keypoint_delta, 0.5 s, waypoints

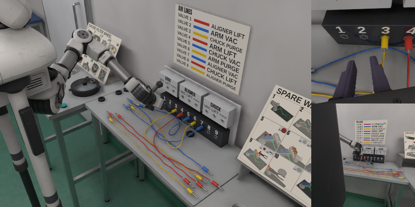R 21 830 1229, 41 71 58, 82 0 -57, 23. Camera 917, 0 55 83, 100 1 0

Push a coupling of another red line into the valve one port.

R438516486396501505411501555
